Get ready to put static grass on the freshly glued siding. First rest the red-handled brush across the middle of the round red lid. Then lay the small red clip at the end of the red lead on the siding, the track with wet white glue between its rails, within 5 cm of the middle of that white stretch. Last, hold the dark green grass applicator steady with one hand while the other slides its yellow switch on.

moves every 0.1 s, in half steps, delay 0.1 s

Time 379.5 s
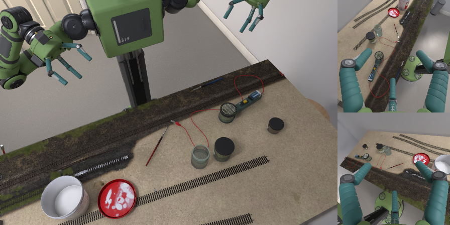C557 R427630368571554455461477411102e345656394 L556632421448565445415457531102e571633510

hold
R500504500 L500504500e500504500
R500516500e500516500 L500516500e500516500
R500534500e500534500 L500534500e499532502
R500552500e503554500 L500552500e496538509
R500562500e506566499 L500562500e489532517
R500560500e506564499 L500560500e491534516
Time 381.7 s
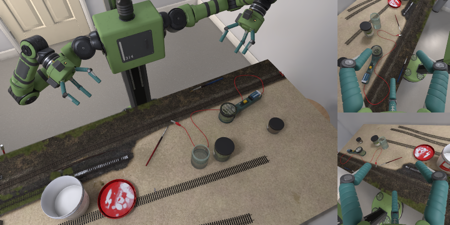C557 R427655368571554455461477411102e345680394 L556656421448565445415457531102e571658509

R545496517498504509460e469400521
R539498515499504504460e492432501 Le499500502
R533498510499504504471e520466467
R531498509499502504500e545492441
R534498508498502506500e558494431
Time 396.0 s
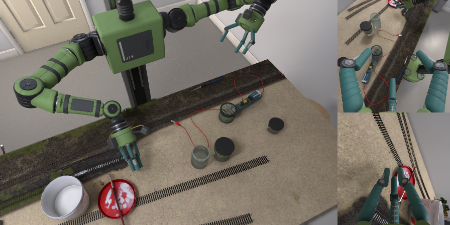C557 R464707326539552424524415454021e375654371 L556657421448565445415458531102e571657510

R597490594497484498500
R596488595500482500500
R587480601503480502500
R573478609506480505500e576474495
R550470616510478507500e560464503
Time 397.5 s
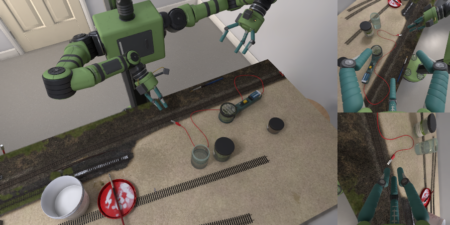C557 R487702388554571454554429454021e407640369 L556657421448565445415457531102e571657510

hold
hold
R500500500
hold
R501502498
R510512490
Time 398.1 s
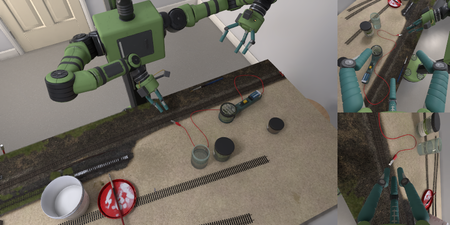C557 R487704388554571454554429454021e408643368 L556657421448565445415457531102e571657510

R519524482500502500500
R530538470
R535548467500502500500e525528497
R534550468500502500500e525530497
R527546478
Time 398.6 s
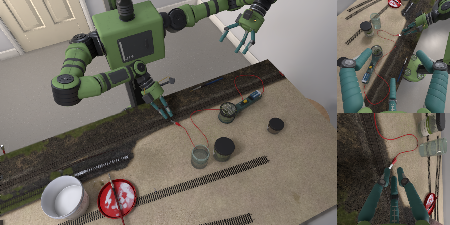C557 R492711383553571454553430453021e410647367 L556657421448565445415458531102e571657510

R518538486
R509530492
hold
hold
hold
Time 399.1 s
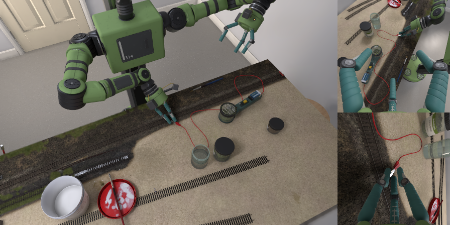C557 R496716381554570453552429453020e413652366 L556656422448565445415458531102e571657510

R500512493
hold
hold
R498510489
R497510485
hold
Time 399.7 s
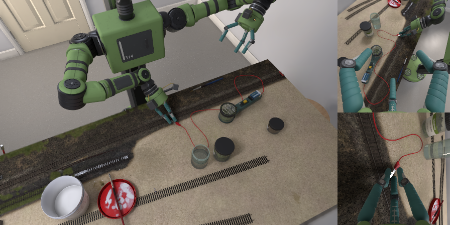C557 R496716381554570454552429453020e413653366 L556656422448565445415458531102e571657510

hold
hold
hold
R498514489499502504480
hold
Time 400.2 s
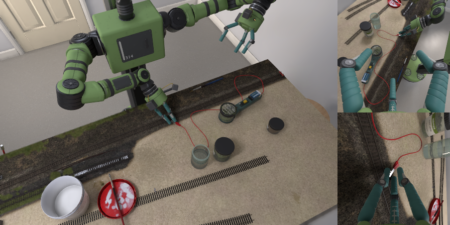C557 R495716380554570454552429453020e412652366 L556656422448565445415458531102e571657510

hold
R498508489499502502500
hold
R500506493
hold
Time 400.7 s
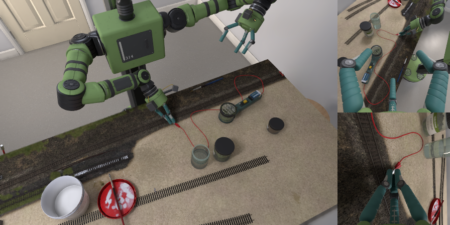C557 R495717380554571454553429453007e412653366 L556656421448565445415458531102e571657510

hold
hold
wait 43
R501504496
R501492496
R501480496
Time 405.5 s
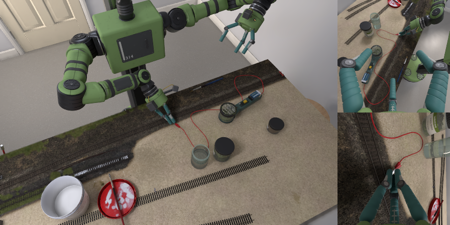C557 R495717379553571453553429453007e413653366 L556656422448565445415458531102e571657510

R500462497
R499452502
R499452502
R500458500
R500476500
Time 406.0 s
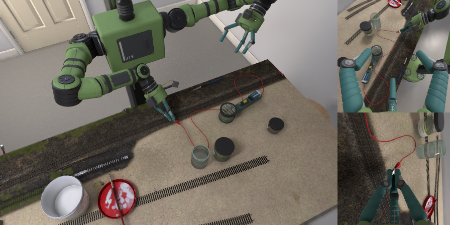C557 R495709379553571453553429453007e411648367 L556656421448565445415457531102e571657510

R500488500
hold
hold
hold
hold
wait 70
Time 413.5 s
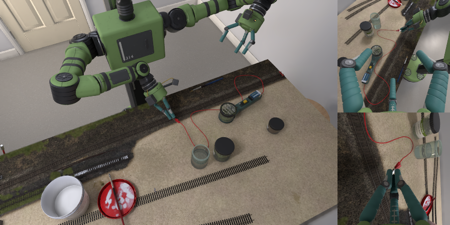C557 R495707379553571453553429453007e410646367 L556657421448565445415457531102e571657510

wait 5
R501498498 L497502498500500500460
R498490493500494497500 L482508494500500503460
R494480488500486493500e454492500 L462518487501500508460
R489466482500478487500 L437528477500498513460
R484456478501470483500 L420536467499498517465
R483448472502464481500 L407544454501498521500
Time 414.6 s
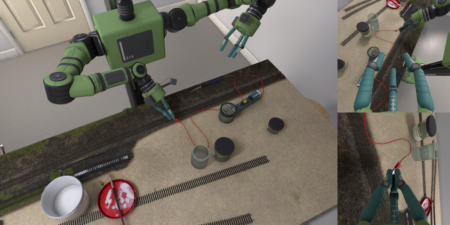C557 R495704377558569457553428457007e403645367 L551659419445563445417454531049e570655512

R485444471505460481500 L404550442502498524500
R485448471506460479500 L408556430502498527500
R482456471509460479500 L414554422502498527500
R479468474509462482500e421486531 L420552414502500527500
R477480477509464484500 L422550408503500525500
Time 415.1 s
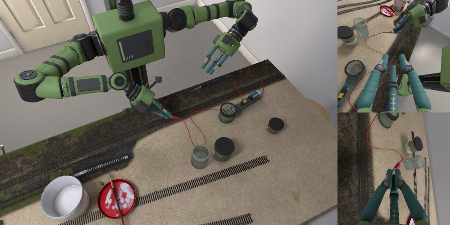C557 R491693371577560479553421469007e379645371 L531670406436553445426439528030e574667502

R476492479508470486500 L425550403505500526500
R477502480507476488500 L430548404506500525500
R481508485506480489500 L436544409506500522500
R484510491505484494500 L444540415505500519500
R490506497504490495500 L453532426504500518500
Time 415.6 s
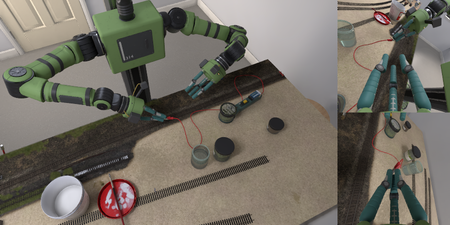C557 R485691366586551502550417476007e368650375 L513682384425541448440424526030e572690473

L464526438503500515500
R500500503500498500500 L474520452503500512500
L481516463503500510500
L487510478
hold
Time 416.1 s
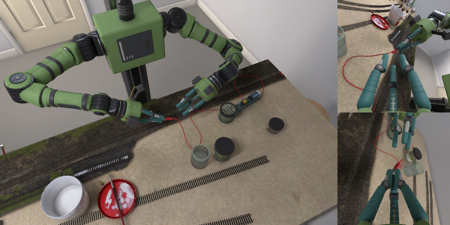C557 R484691366586550505550416477007e367652375 L505687372421534449449418524030e568695463

hold
hold
hold
hold
hold
hold
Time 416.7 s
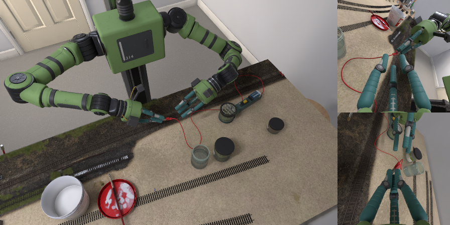C557 R484691366586550505550417477007e367652375 L505687371421534449449417524030e567696462

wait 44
L498502499
L486506492501498498500
L469512484502498497500
L455518476502498497500
L452520474
L460518477501498498500
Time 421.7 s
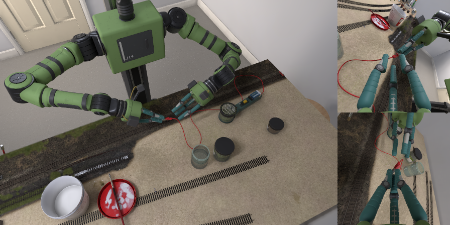C557 R484691366586550505550417477007e367652375 L501689369422535449448418523030e566696459

L473512482
L486506489
hold
hold
hold
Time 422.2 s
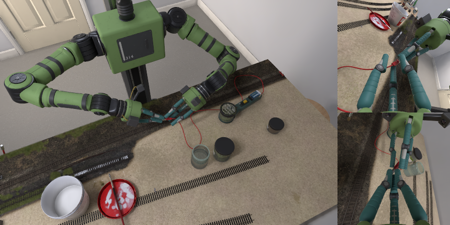C557 R484691366586550505550417477007e367652375 L495692365422536449447418522030e563697455

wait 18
L500502500500500500480
L502504501
hold
hold
hold
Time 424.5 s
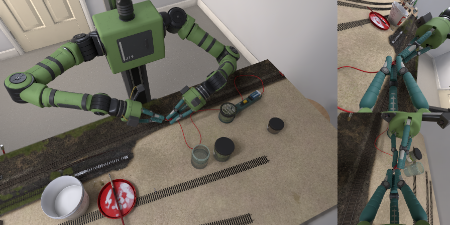C557 R484691366586550505550417477007e367652375 L495693365422536449447418522012e563698455

hold
hold
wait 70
R500502500500500500513 L500498500500500500496
hold
L500500500500500500504
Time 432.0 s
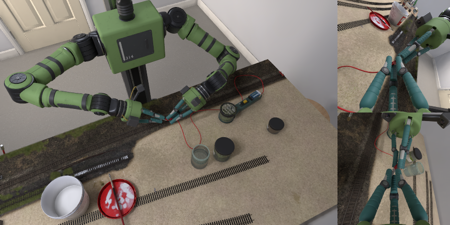C557 R484692366586550505550417477018e367652375 L495692365422536449447418522010e563698455

R500498500
R496496499
R484490498504502501500
R468484496508504499500
R446480489516506499500
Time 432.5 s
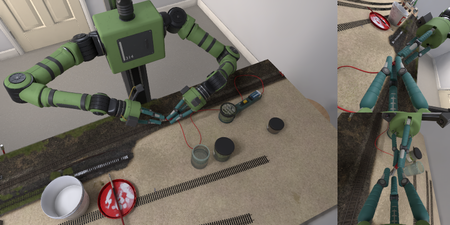C557 R483691366586550505550417475020e366652375 L495692365422536449447418522009e563698455

R425484480518508499500e437520540 L496500499498500499500
R408494465524510501500 L488500496494504495500
R397504454526512502500 L479500491488506489500
R392510448529512502500 L471500485483510482500
R390514444529512502500 L462502481479514479500
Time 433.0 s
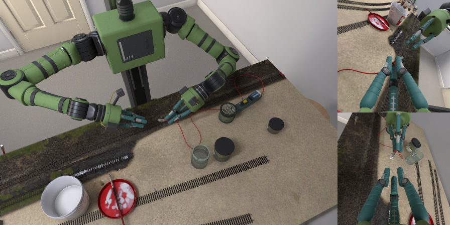C557 R465689359587550507548422459020e353657384 L493692365423537449444421527009e563698454

R390516444527510501500 L456502479475518476500
R390518444529510502500 L451502478472518474500
R390518444529512502500 L450504477472518471500
R390516444529512502500 L448502476472520471500
R390516444528512503500 L448502476473520472500
